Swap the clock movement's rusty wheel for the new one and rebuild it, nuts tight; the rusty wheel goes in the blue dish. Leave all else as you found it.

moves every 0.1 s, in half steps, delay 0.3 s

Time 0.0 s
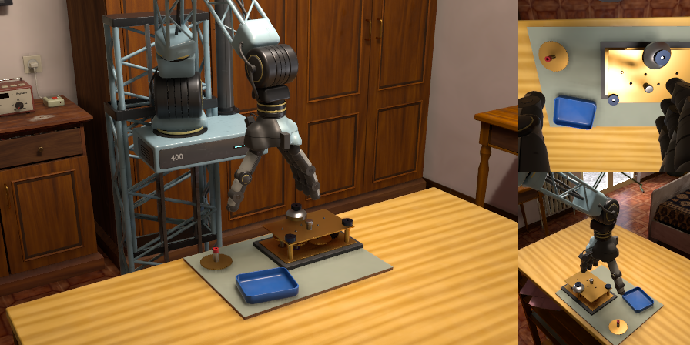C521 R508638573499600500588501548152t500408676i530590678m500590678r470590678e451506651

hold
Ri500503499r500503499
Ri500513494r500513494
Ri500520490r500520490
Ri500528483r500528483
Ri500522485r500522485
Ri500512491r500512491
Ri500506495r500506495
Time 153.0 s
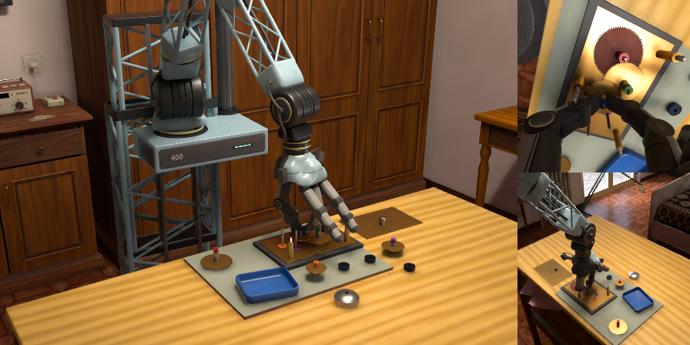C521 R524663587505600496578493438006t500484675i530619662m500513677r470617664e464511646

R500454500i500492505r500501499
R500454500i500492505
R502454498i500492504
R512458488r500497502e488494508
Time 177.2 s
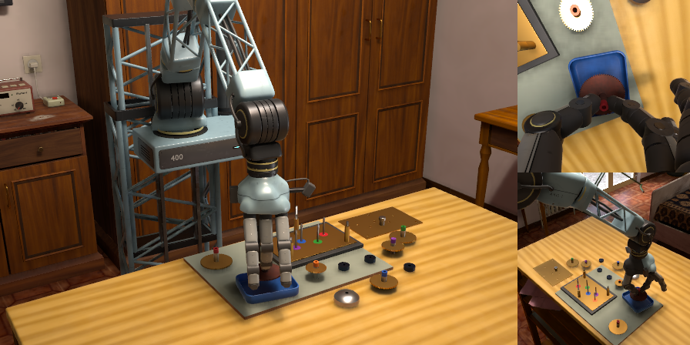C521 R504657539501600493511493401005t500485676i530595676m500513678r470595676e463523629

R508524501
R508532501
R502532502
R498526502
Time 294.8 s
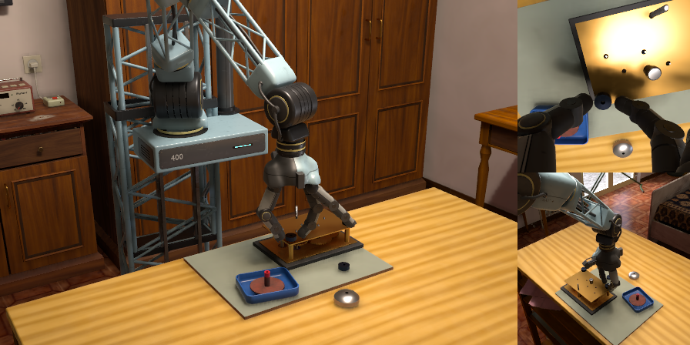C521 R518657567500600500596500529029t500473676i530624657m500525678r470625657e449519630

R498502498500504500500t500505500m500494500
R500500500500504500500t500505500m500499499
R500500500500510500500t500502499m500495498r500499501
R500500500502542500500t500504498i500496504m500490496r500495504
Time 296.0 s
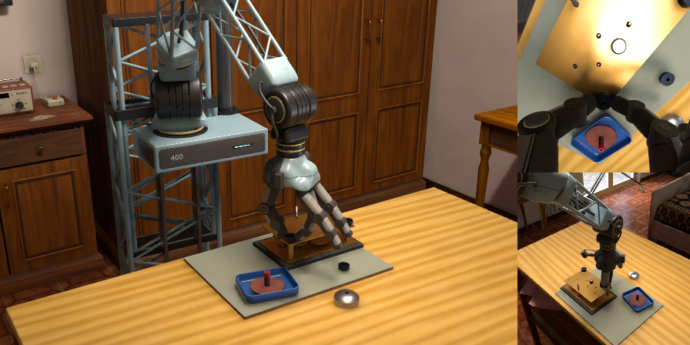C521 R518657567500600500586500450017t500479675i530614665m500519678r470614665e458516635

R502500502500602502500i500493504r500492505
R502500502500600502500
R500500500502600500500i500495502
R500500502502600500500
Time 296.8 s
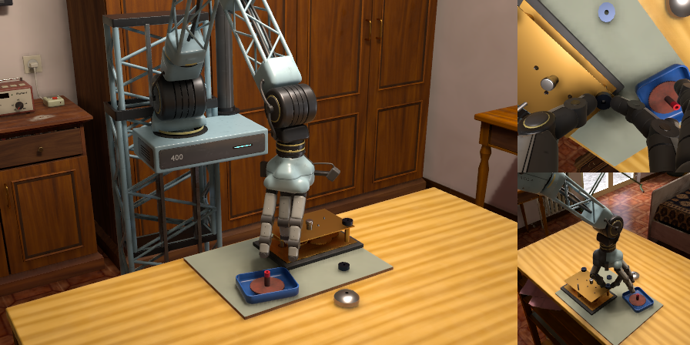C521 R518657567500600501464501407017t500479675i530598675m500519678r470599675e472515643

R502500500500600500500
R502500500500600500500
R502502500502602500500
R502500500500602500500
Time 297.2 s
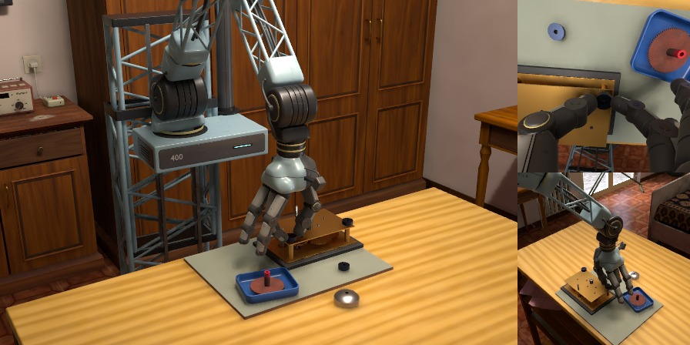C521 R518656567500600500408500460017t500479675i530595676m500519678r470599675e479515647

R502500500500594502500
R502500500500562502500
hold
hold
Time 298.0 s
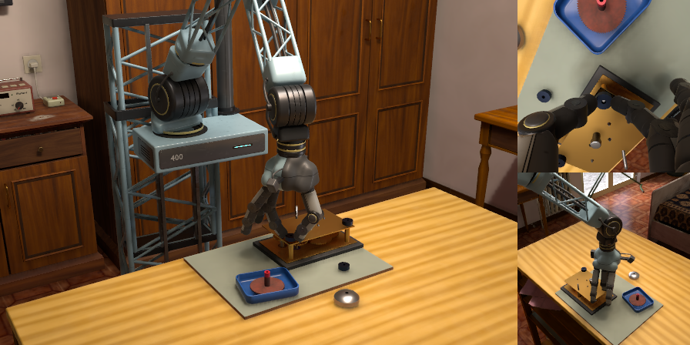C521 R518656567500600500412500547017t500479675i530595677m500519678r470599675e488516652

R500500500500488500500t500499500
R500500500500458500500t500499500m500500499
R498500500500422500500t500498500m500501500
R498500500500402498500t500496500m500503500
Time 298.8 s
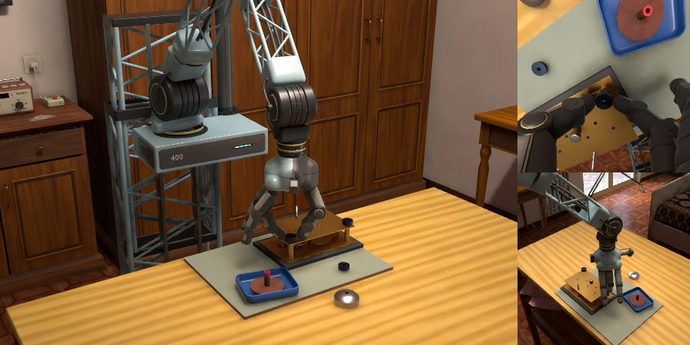C521 R518656567500600500400500494025t500475675i530595677m500523679r470599675e484515649

R498500500500400498500i500521487r500515490
R500500500500400498500i500517487m500500499r500513490
R500500500500398498500r500509492
R498500500500398500500i500508493r500509493
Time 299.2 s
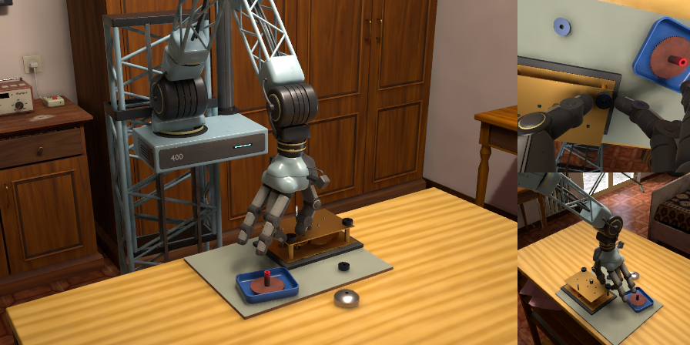C521 R518656567499600500428500430028t500474675i530608670m500525679r470611668e476514645

R500500500498398500500r500506495
R502500500498400498500t500499500i500503498
R500500500500400498500
R498500500500400500500r500503497
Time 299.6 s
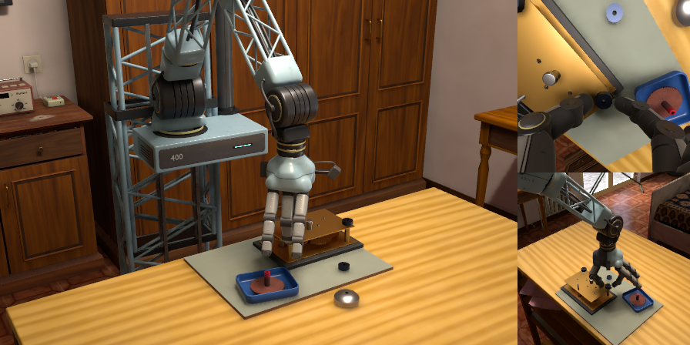C521 R518656567499600500491500400028t500474675i530622658m500525678r470623658e470515642

R500500500500398500500
R500498502500398500500
R498500500500398498500
R500500500500400498500e458512474
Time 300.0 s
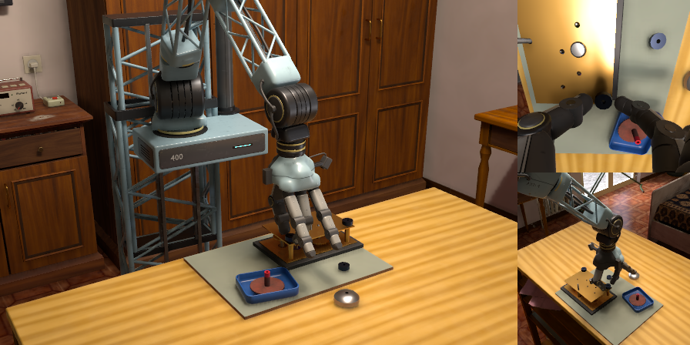C521 R518657567500600500557500418029t500473675i530625657m500525678r470621660e463515638

R500500500500400498500r500504496
R500500500498398500500
R500500500498404500500
R500502500500438500500
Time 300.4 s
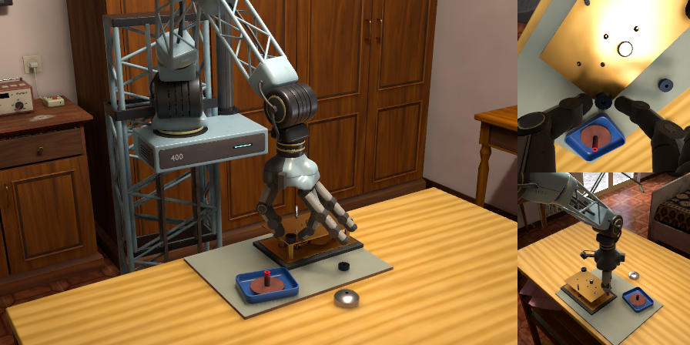C521 R518657567500600500597500475029t500473675i530625657m500525678r470622659e456517634

R498500498500476500500
R500500500
hold
hold
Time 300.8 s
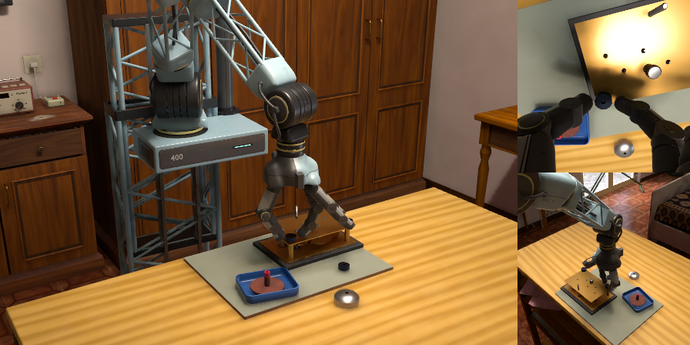C521 R518657567500600500596500529029t500473675i530625657m500525678r470622659e449519630

Rt500502500m500497500r500503497
R500500500500502500500t500504500m500496500
R500502500500504500500m500496500
R500502500500504500500t500504500m500496500
R500500502500504500500t500504500m500496500
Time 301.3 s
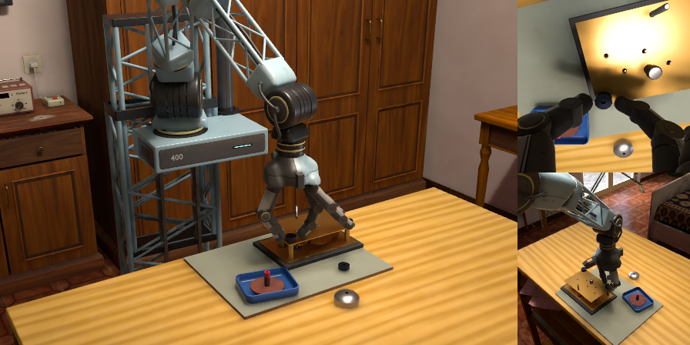C521 R518657567500600500596500529028t500473675i530625657m500524678r470622660e449519630

R500498500500510500500t500501500m500499500
R500500500500544500500t500502499i500499501m500496498r500503497
R500500500502580500500t500505498i500496503m500491496r500499500
R500500502502600500500t500507497i500492507m500487495r500495504
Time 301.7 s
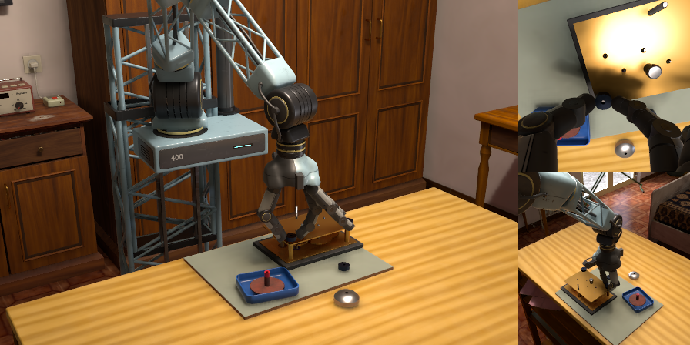C521 R518657567500600500596500527020t500477676i530625657m500520678r470621660e450519630

R500500500500602500500i500492506r500493505
R500500500500602500500t500507498i500492506r500494504e531490520
R500500502502600500500i500492506r500497502
R500500500502600500500i500492505r500500499
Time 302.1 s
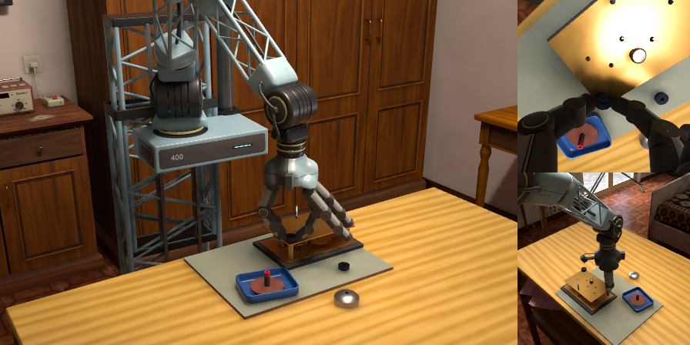C521 R518657567500600500596500473018t500478675i530620661m500519677r470615665e457517634

R500500502502600502500i500492505r500502499
R500500502500602502500i500492505
R500500502500602500500i500492505
R500500502500600500500i500492504
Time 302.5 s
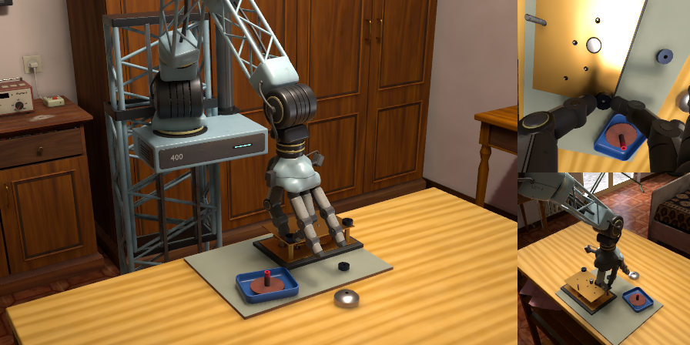C521 R518657567500600500563500422017t500478675i530611668m500519677r470606672e461516637

R500500502502600500500
R502502502502600502500e530500515
R502502502500602502500i500496501
R502502502500600500500
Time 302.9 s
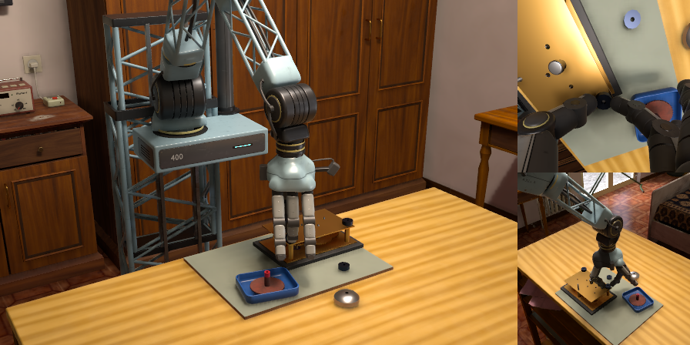C521 R518657567500600500497500400017t500479675i530601674m500519677r470607671e468515641

R502500502500600500500
R502502500502600500500
R502502500502600502500
R502502502500600502500t500502499i500502499m500493498r500501499
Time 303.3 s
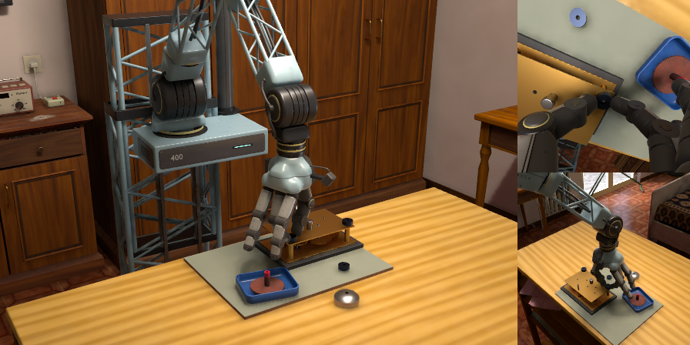C521 R518657567500600500433500426017t500479675i530595676m500519677r470608671e475514645

R502502502500602500500i500505498r500503498
R502502500500602500500i500509496m500494498r500505496
R502502500500600500500i500509496r500507495
R502502500500600502500i500508496r500507495e532506516
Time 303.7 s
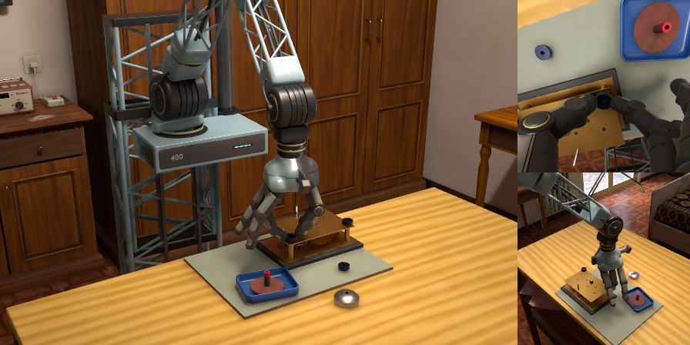C521 R518656567500600500401500486017t500479675i530595676m500519677r470607671e482515648

R502502500500600502500t500502500i500506497
R500502500500592500500
R502502500500582500500r500503497
R500502500500572500500i500501499
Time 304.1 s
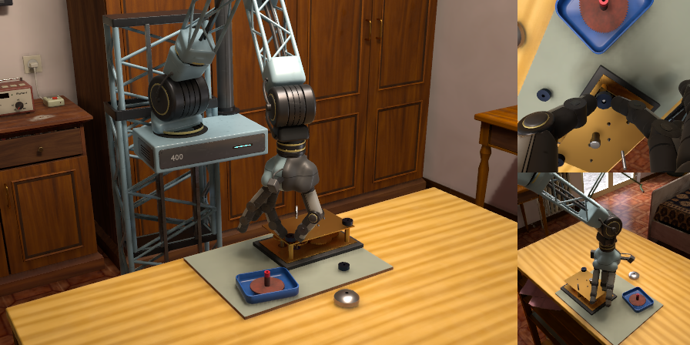C521 R518656567500600500416500554018t500479675i530605671m500520677r470610669e489516652

R502502500500546500500m500493498e530510511
R502500500500520500500
hold
hold
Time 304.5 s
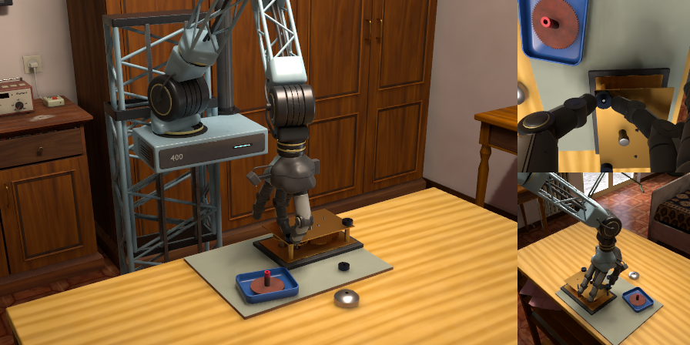C521 R518656567500600500460500592018t500479675i530608669m500520677r470612667e495517655

hold
R500502498500496500500t500501499m500497499r500503498
Rt500501500m500500501r500501500e510506502
R500502500500494500500t500499500m500501500
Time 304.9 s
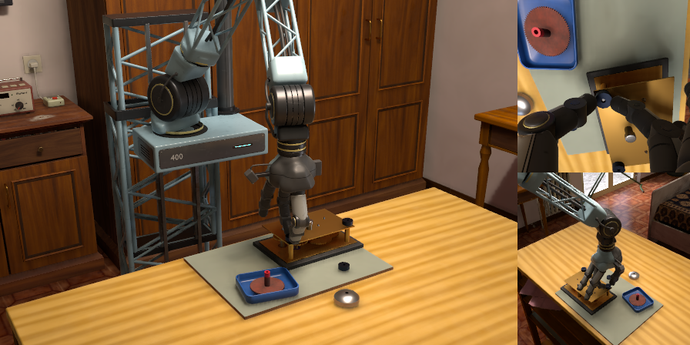C521 R519656567500600500469500595017t500479675i530609669m500519677r470610669e497518656

R500502500500488500500e513506504
R498500500500458500500t500498500m500501499r500499501
R498500500500424500500t500498500r500501500
R496498499500402500500t500497500m500502500
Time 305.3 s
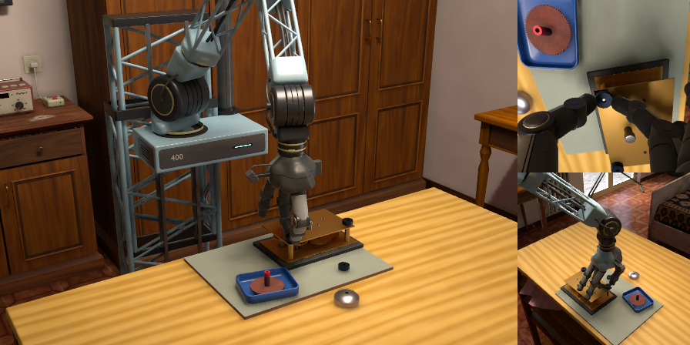C521 R519656567500600500467500594019t500478675i530609669m500521678r470610669e498518657

R498500500500398500500m500502500
R500500500500398500500
R500498500500398500500t500499500i500504498r500504497
R498498500500398500500t500499500i500509494r500508494
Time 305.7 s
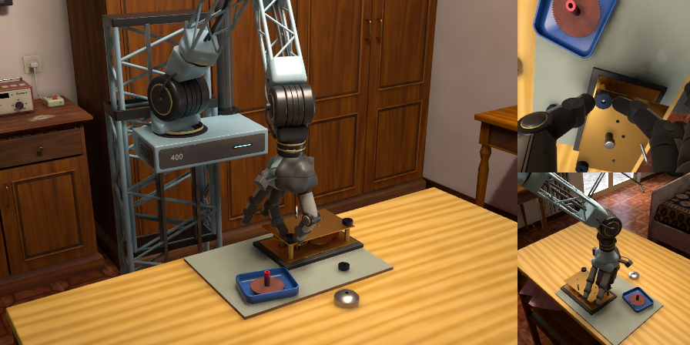C521 R518656567500600500424500565023t500476675i530609669m500522677r470610669e495517655

R500500500500398500500i500511492m500501500r500506495
R502500500500398498500i500510492m500501501r500511491
R500500500500398498500i500507494
R498498500500400498500t500499501i500504496r500510492
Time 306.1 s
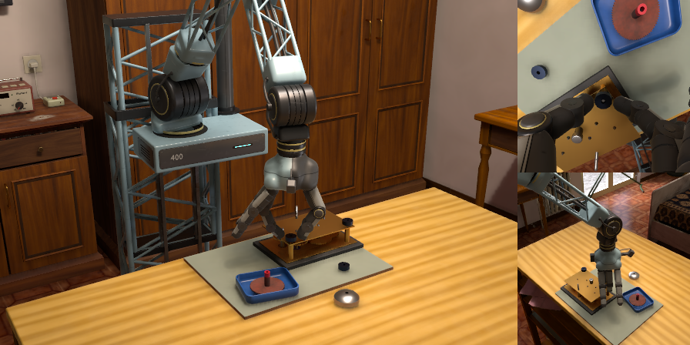C521 R518656567500600500400500499026t500474675i530615665m500523677r470612667e488516652

R500500500500400500500t500499500i500503498r500509492
R500500500500398500500
R500500500500398498500
R500500500500400498500r500505496
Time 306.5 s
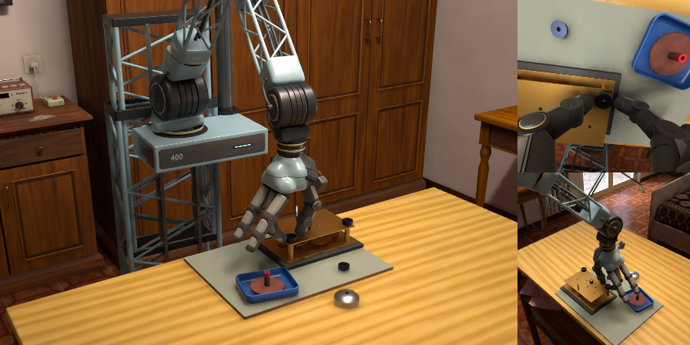C521 R518656567500600500424500435028t500474676i530623658m500524678r470619662e481515648

R500500502500400498500
R500500502498398500500r500503497
R498500500498398500500
R498498500500398500500
